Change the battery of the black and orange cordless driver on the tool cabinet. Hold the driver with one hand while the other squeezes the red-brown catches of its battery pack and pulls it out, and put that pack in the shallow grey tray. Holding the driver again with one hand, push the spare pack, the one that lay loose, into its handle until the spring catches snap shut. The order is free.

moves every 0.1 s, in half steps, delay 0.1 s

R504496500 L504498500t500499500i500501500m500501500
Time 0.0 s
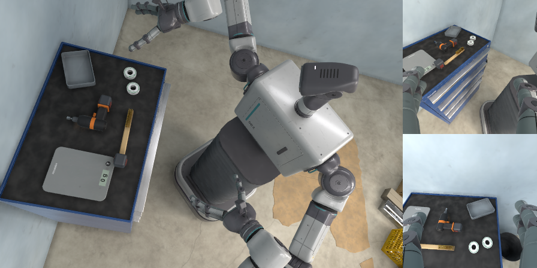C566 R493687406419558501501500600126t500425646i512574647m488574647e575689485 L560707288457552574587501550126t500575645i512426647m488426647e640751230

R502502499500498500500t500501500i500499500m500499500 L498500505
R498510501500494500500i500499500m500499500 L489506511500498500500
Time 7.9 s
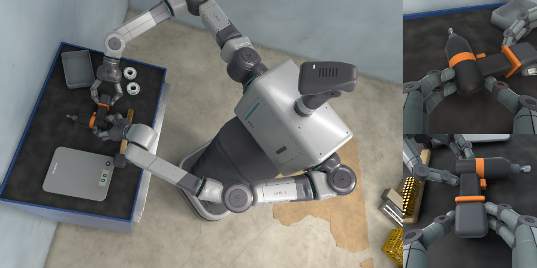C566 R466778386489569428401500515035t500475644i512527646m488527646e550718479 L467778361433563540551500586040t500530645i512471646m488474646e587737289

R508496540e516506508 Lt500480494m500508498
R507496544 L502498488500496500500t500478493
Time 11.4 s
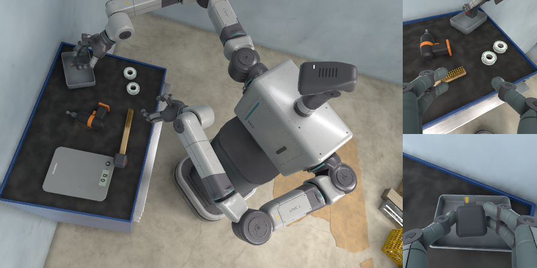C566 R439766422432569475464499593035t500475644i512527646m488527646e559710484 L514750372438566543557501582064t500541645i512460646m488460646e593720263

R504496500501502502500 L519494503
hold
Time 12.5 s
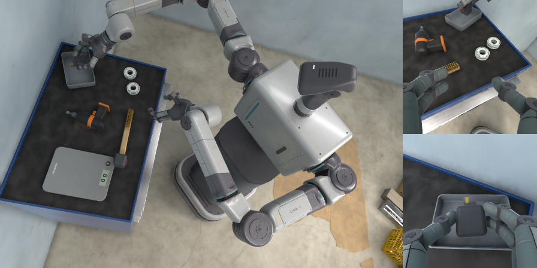C566 R439766422431569476465499594035t500475644i512527646m488527646e559710484 L519750373439566543558500581064t500541645i512460646m488460646e593720262

R502508499
R499520498
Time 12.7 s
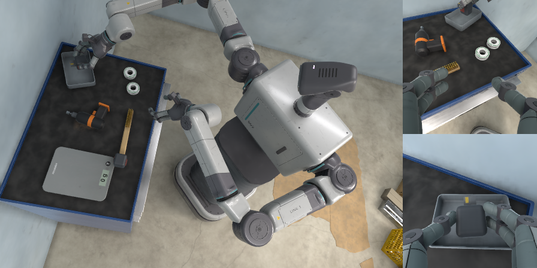C566 R439766422431569475465499594035t500475644i512527646m488527646e559710484 L519750373439566543558500581064t500541645i512460646m488460646e593720262

R497528499
R498528501e487510495
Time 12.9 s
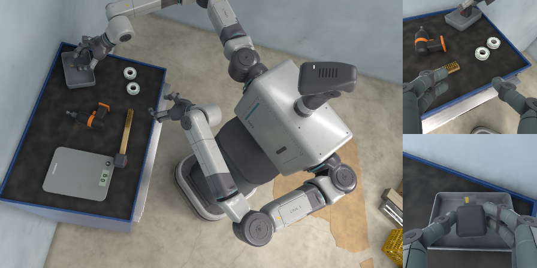C566 R438770422432569475465499594035t500475644i512527646m488527646e558710483 L519750373439566543558500581064t500541645i512460646m488460646e593720262

R502520499
R504510498
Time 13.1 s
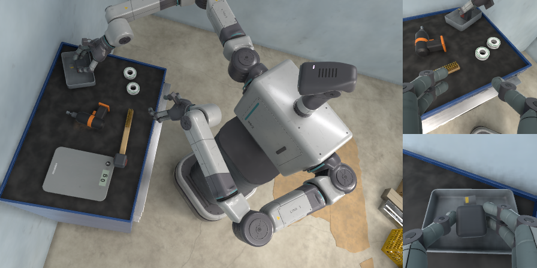C566 R438773422432569476465499594035t500475644i512527646m488527646e557711483 L519750373439566543558500581064t500541645i512460646m488460646e593720262

L504496500
R504496498
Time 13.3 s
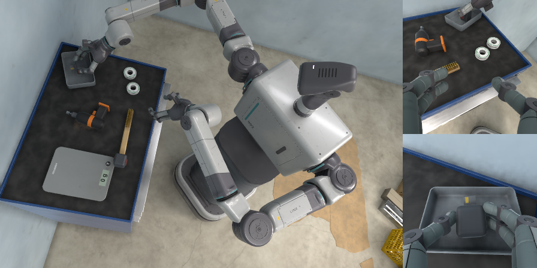C566 R438775422432569476465499594035t500475644i512527646m488527646e557711483 L519750374439566543558500581064t500541645i512460646m488460646e593720262

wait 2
Rt500537481i500468487m500468487
Rt500532486i500473490m500472490
Rt500523492i500481494m500481494
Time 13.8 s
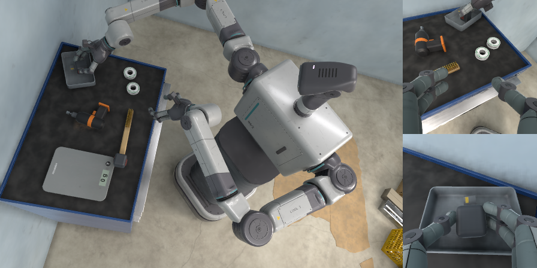C566 R438775422432569476465499594035t500475644i512527646m488527646e557711483 L519750374439566543558500581064t500541645i512460646m488460646e593720263

Rt500508498i500493499m500493499
Rt500500499i500501500m500501500
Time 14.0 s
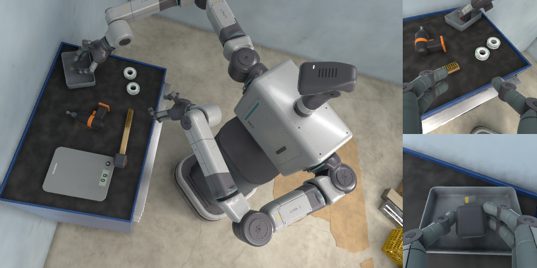C566 R438775422432569476465499594036t500474644i512527646m488527646e557711483 L519750374439566543558500581064t500541645i512460646m488460646e593720263

Rt500499499m500501500
Ri500502500m500501500
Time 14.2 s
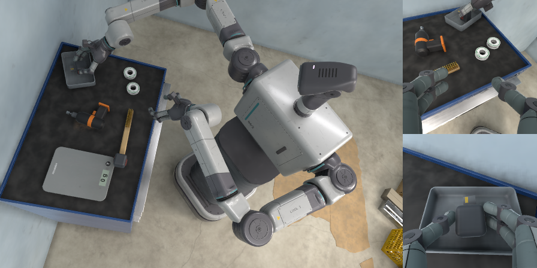C566 R438775422431569475465499594041t500471645i512528646m488530647e557711483 L519750374439566543558500581064t500541645i512460646m488460646e593720263

Rt500501500i500502500m500500499
Rt500499500i500503500m500501500
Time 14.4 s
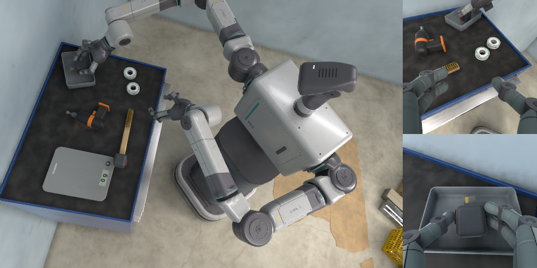C566 R438775422432569476465499594043t500470644i512530646m488532647e557711483 L519750374439566543558500581064t500541645i512460646m488460646e593720263

Rt500495501i500505500m500503500
Rt500494501m500504500
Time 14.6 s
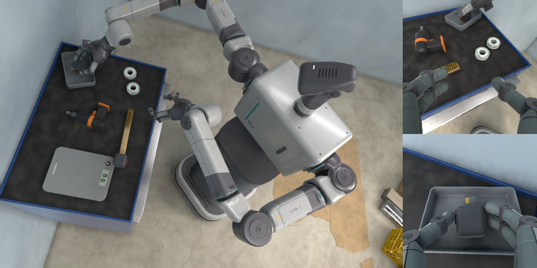C566 R438775422431569475465499594045t500469644i512531646m488532647e557711483 L519750374439566543558500581064t500541645i512460646m488460646e593720263

Rm500503500
Rm500501500
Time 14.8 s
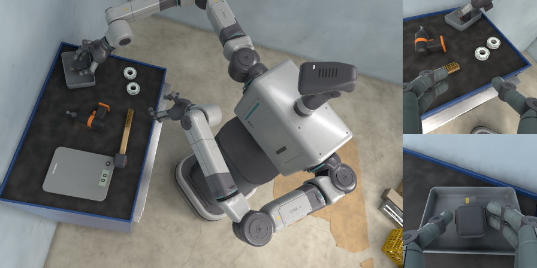C566 R438775422431569475465499594051t500465645i512534646m488535647e557711483 L519750374439566543558500581064t500541645i512460646m488460646e593720263

hold
hold
R504482500
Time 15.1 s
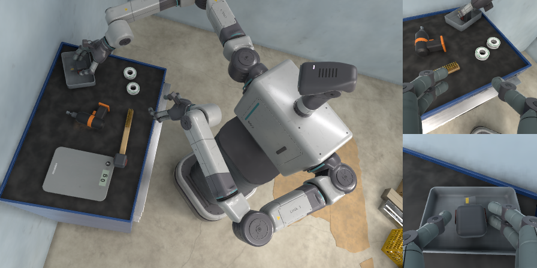C566 R438775422431569476465499594053t500464645i512534646m488535647e557711483 L519750374439566543558500581064t500541645i512460646m488460646e593720263

R509464501502498499500
R514440498502494499500
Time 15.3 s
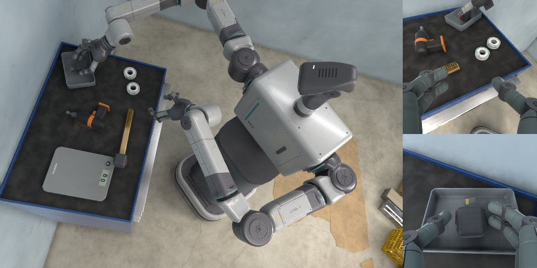C566 R438772422432569475465499594053t500464645i512535646m488535647e557711483 L519750374439566543558500581064t500541645i512460646m488460646e593720263

R520424492501492497500t500499500i500501500m500501500
R529432471505486496500
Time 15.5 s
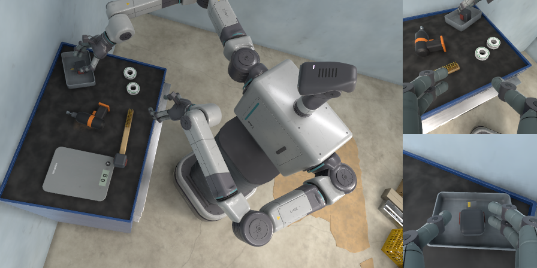C566 R440766422433569474463498593053t500464645i512535646m488535647e559710484 L519750374439566543558500581064t500541645i512460646m488460646e593720263

R537452444508480494500i500502500e490504496
R542470422510476492500t500499500e480510493
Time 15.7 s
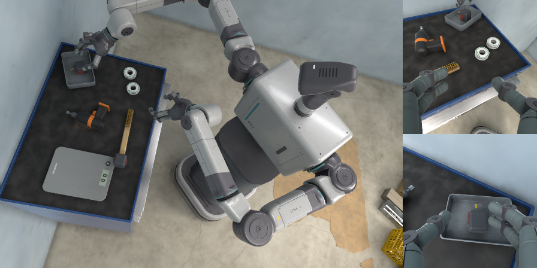C566 R443759418436571472457497590054t500464645i512535646m488536647e560710484 L519750374439566543558500581064t500541645i512460646m488460646e593720263

R545482410510472492500t500498500m500501500
R547486409510472492500
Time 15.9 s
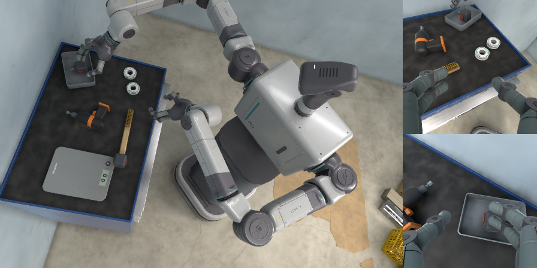C566 R448757408441574468448495585055t500463645i512536646m488536647e558711484 L519750374439566543558500581064t500541645i512460646m488460646e593720263

R548486407510472492500i500502500m500502500
R549486409510470492500
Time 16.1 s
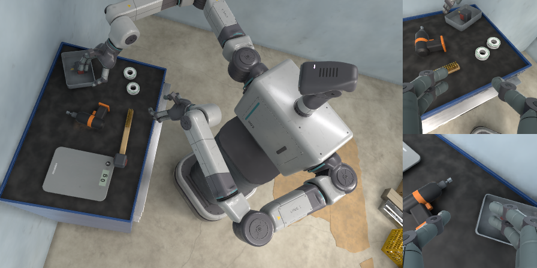C566 R453756398447577465439494579057t500462645i512536646m488536647e555711482 L519750373439566543558500582064t500541645i512460646m488460646e593720263

R550486406511470489500t500499500m500502500
R546486407511472489500
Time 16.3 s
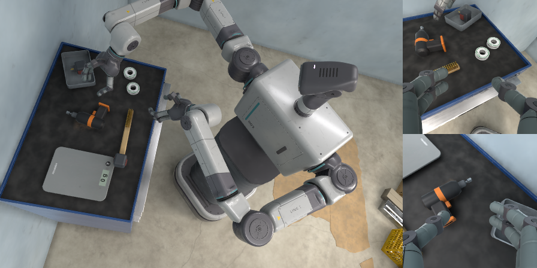C566 R458755388454580463430493571058t500462645i512537646m488537647e550711480 L519750374439566543558500581064t500541645i512460646m488460646e593720263

R546486407510472492500t500498500i500501500
R548488407510470492500m500501500
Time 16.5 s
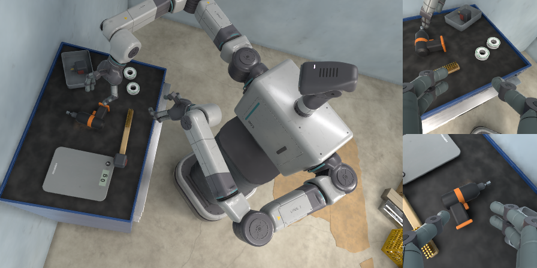C566 R463754377461584461423493563059t500461645i512538646m488538647e544712476 L519750374439566543558500581064t500541645i512460646m488460646e593720263

R549490409510470492500i500502500m500502500
R548498407510472492500t500499500
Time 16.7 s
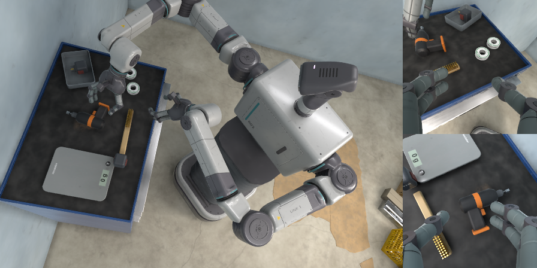C566 R469753367468586461416494553061t500460645i512538646m488538647e538713471 L519750374439566543558500582064t500541645i512460646m488460646e593720263

R547504409510472492500t500499500
R548510407511470491500e438508428
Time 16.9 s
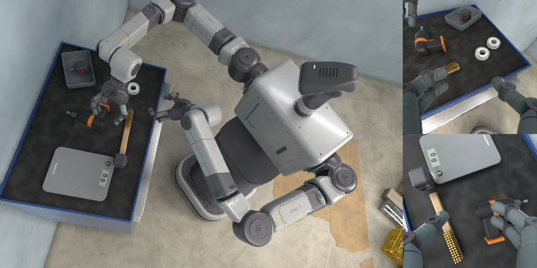C566 R474753357475589461410494544062t500460645i512539646m488539647e531714465 L519750374439566543558500582064t500541645i512460646m488460646e593719263

R546512407510472492500t500498500i500502500m500501500
R544512413510474492500
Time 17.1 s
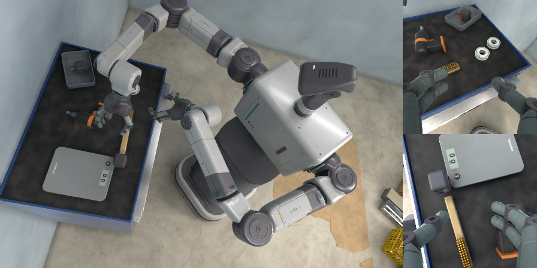C566 R479755347483591462406496533063t500459645i512539646m488540647e524715457 L519750374439566543558500581064t500541645i512460646m488460646e593720263

R546512416510474492500t500499500m500501500
R534508436507480495500
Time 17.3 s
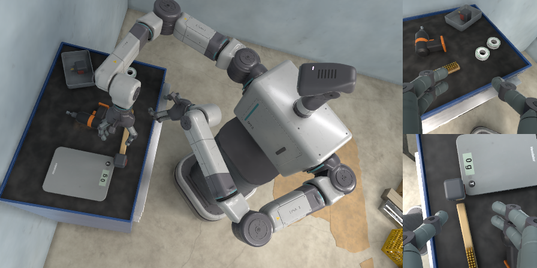C566 R484757337490593465403498523065t500458645i512541646m488540647e519716449 L519750373439566543558500581064t500541645i512460646m488460646e593720263

R520504464503488497500
R511500485
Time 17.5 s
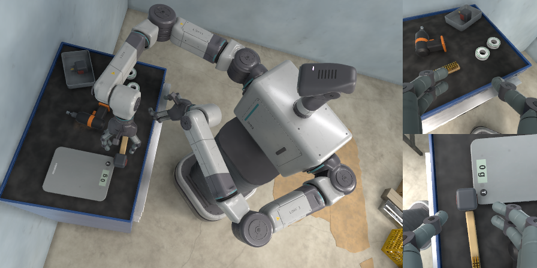C566 R487758331494594466401499517065t500458645i512541646m488540646e515717441 L519750373439566543558500581064t500541645i512460646m488460646e593720263

hold
hold
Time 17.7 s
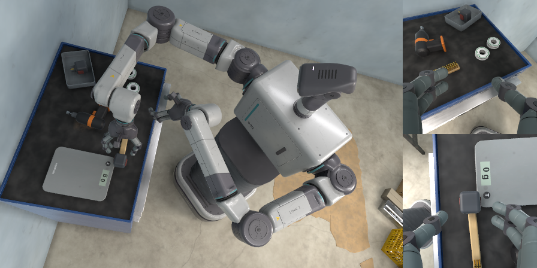C566 R487758330495594466401500515065t500458645i512541646m488540646e514717439 L519750374439566543558500581064t500541645i512460646m488460646e593720263

hold
R504498498
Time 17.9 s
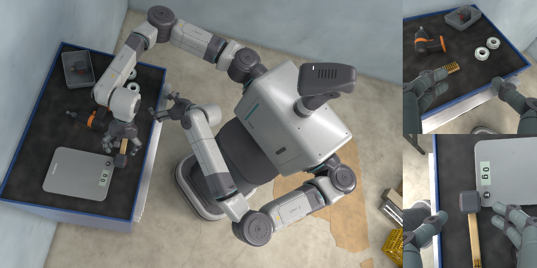C566 R487758330495594466401500515065t500458645i512541646m488540646e514717439 L519750374439566543558500581064t500541645i512460646m488460646e593720263

hold
hold
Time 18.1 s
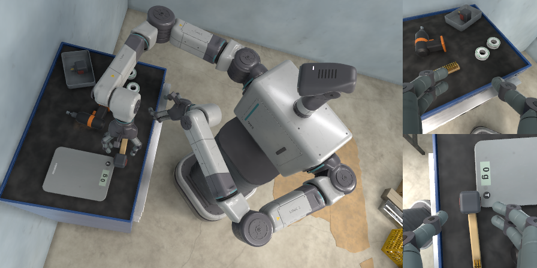C566 R487758330495594466401500515065t500458645i512541646m488540646e514717439 L519750374439566543558500581064t500541645i512460646m488460646e593720263

R502498499
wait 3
R503506497
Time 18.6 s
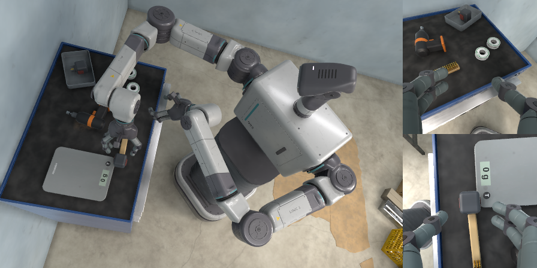C566 R487758330495594466401500516065t500458645i512541646m488540646e514717439 L519750374439566543558500581064t500541645i512460646m488460646e593720263

R503520492t500501500i500499500m500499500
R503538486
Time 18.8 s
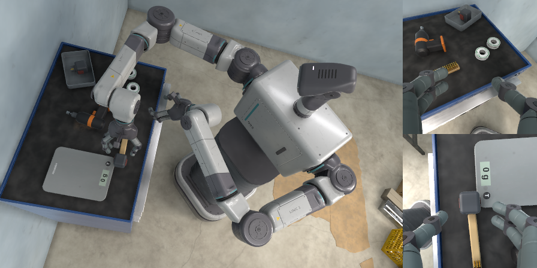C566 R487759329495594466401500516065t500458645i512541646m488540646e514717439 L519750374439566543558500581064t500541645i512460646m488460646e593720263

R501548480500498500500t500503500i500497500m500498500
R499548483t500503500m500498500
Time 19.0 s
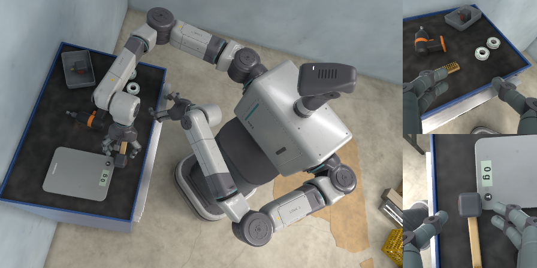C566 R487764328495594466401500515064t500459645i512541646m488540647e513719438 L519750374439566543558500581064t500541645i512460646m488460646e593720263

R501540487t500502500m500498500
R503526490t500502500i500498500m500498500
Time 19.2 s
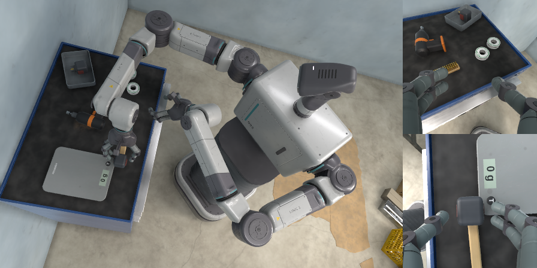C566 R487769326495594466401500515061t500460645i512539646m488539647e513721436 L519750373439566543558500581064t500541645i512460646m488460646e593720263

R502512495t500506500i500496500m500495500
R503504497t500502500i500499500m500499500
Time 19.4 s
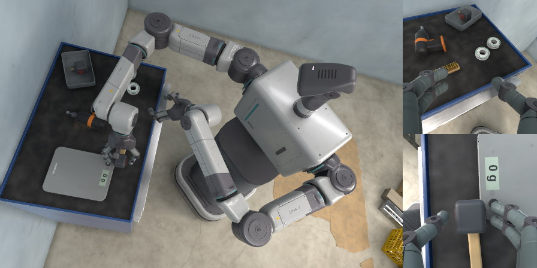C566 R487773325495594466401500515060t500461645i512538646m488538647e513722435 L519750373439566543558500582064t500541645i512460646m488460646e593720263

Rt500499500
hold
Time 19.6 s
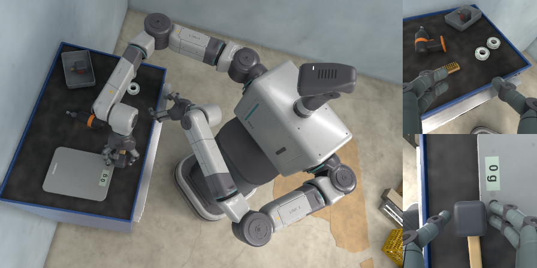C566 R487774324495594466401500515054t500464645i512536646m488536647e513722435 L519750374439566543558500581064t500541645i512460646m488460646e593720263

hold
hold
hold
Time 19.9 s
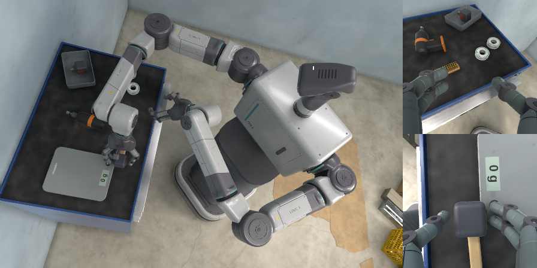C566 R487774324495594466401500515058t500462645i512537646m488537647e513722435 L519750374439566543558500581064t500541645i512460646m488460646e593720263

R503496501
R503494501
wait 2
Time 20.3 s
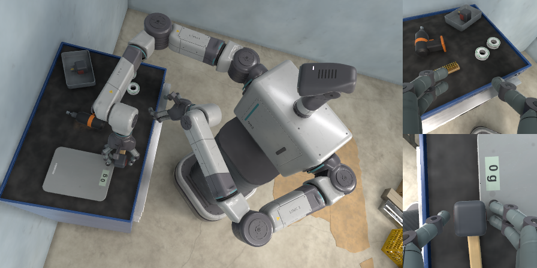C566 R487774324495594466401500515058t500462645i512537646m488537647e513722435 L519750374439566543558500581064t500541645i512460646m488460646e593720263

hold
Rt500501500i500499500m500499500
Rt500505500i500496500m500496500
Rt500501500i500499500m500499500
Rt500504500i500497500m500496500
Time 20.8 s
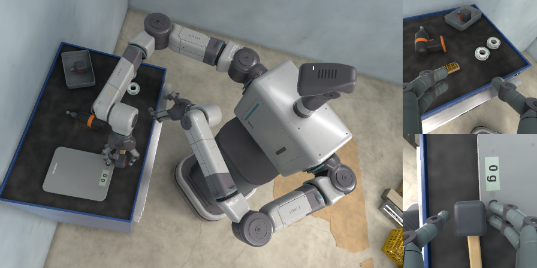C566 R487774324495594466401500515056t500463645i512536646m488536647e513722435 L519750374439566543558500581064t500541645i512460646m488460646e593720263

Rt500502500m500498500
Ri500499500
Rt500505499i500496499m500496499
Rt500501500i500499500m500499500
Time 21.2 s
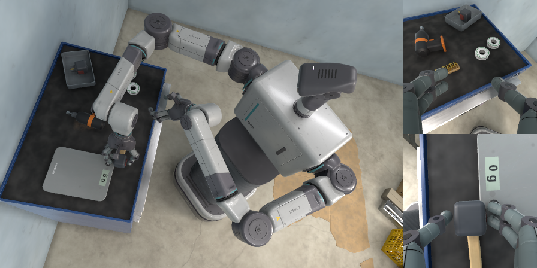C566 R487774324495594466401500515049t500467645i512533646m488532646e513722435 L519750374439566543558500581064t500541645i512460646m488460646e593720263

Rt500504500i500497500m500497500
Rt500507499i500495500m500495500
Rt500509498i500493499m500493499
hold
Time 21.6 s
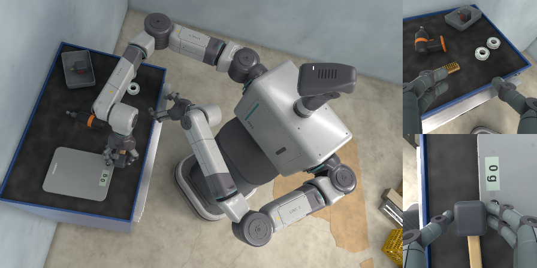C566 R487774324495594466401500515044t500470645i512531646m488531647e513722435 L519750374439566543558500581064t500541645i512460646m488460646e593720263

Rt500509498i500493499m500492498
hold
hold
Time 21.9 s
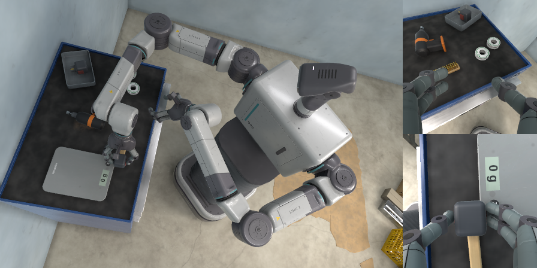C566 R487774324495594466401500515043t500470645i512530646m488530646e513722435 L519750374439566543558500581064t500541645i512460646m488460646e593720263

Rm500493499
R503490501
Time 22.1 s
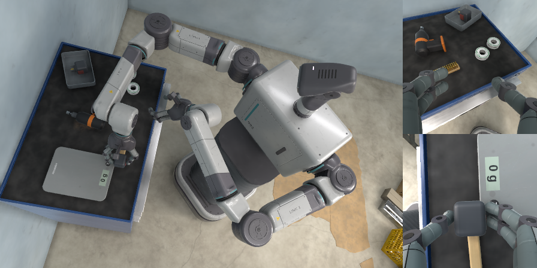C566 R487774324495594466401500515042t500470645i512530646m488530646e513722435 L519750374439566543558500581064t500541645i512460646m488460646e593720263

R503476501
R502454504498502501500
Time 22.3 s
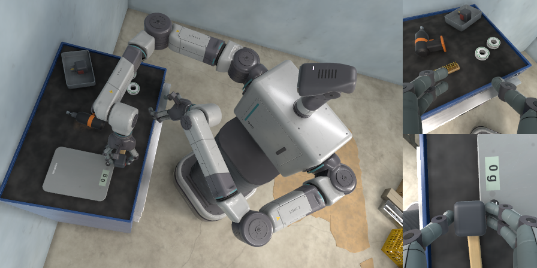C566 R487773325495594466401500515042t500470645i512530646m488530646e513722435 L519750374439566543558500581064t500541645i512460646m488460646e593720263

R499434513494502502500e506478515
R496432536491502504500
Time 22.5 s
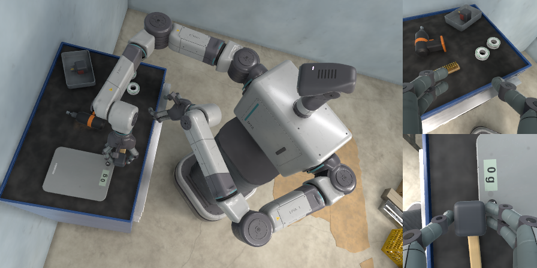C566 R486769325495594466401500515042t500470645i512530646m488530646e513721436 L519750374439566543558500581064t500541645i512460646m488460646e593720263

R489450563486502503500
R482468583482504503500
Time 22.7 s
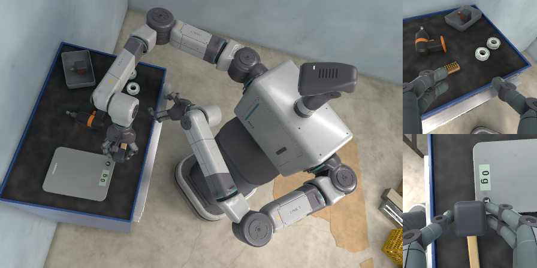C566 R485762328493592462401499516042t500470645i512530646m488530646e515718440 L519749373439566543558500581064t500541645i512460646m488460646e593719263

R477472592480504504500
R478476593480504504500
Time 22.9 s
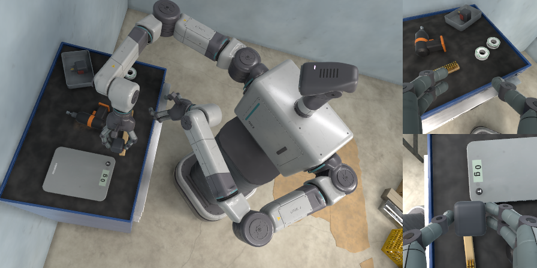C566 R483758337491590456402499517042t500470645i512530646m488530646e520717451 L519750374439566543558500581064t500541645i512460646m488460646e593719263

R479476595480506504500
R479480595480506504500 L496498495
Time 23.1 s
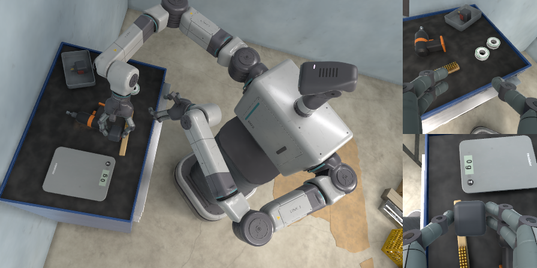C566 R480756348489586450402499519042t500470645i512530646m488530646e528716461 L519750374439566543558500581064t500541645i512460646m488460646e593719263

R480488595480504504500 L483500490501500502500
R481498596480504504500e578484559 L460504482
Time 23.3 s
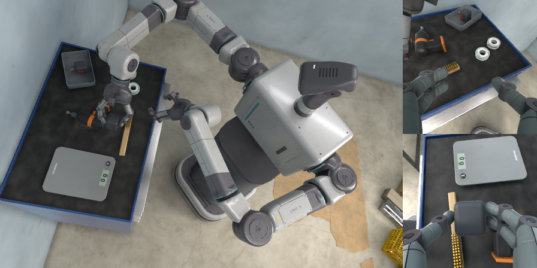C566 R478754358487581443402499522042t500470645i512530646m488530646e536714470 L518750373439566543558500582064t500541645i512460646m488460646e593719263

R481504596480504504500e577490551 L433508474503502503500
R480508599481506506500 L413512467504502505500
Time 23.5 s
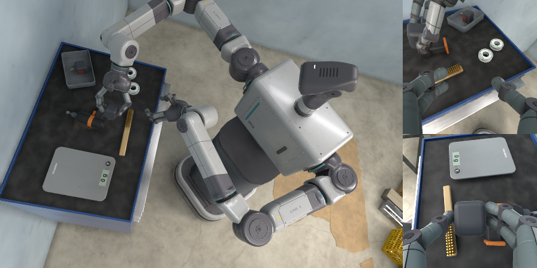C566 R475754369485577438403499523042t500470645i512530646m488530646e545711477 L514750372438566543558501581064t500541645i512460646m488460646e593720263

R482508594481506506500 L408510464504500505500
R485516584482504503500 L406514461504500505500
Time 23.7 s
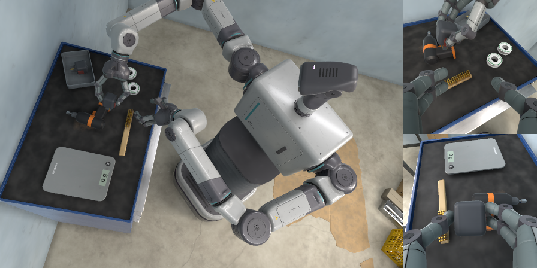C566 R473755379482571432403499525042t500470645i512530646m488530646e554710481 L504752368438564545559500581064t500541645i512460646m488460646e593723264

R489526558486502503500 L410518466505500507500
R492540529491502504500 L412528465505500507500
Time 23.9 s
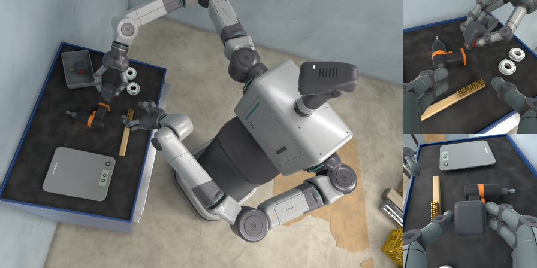C566 R470757389480566428404500527042t500470645i512530646m488530646e560710484 L493754364437563546559500581064t500541645i512460646m488460646e592726266

R495550504 L419538466502500506500
R498548490 L435538473502500506500
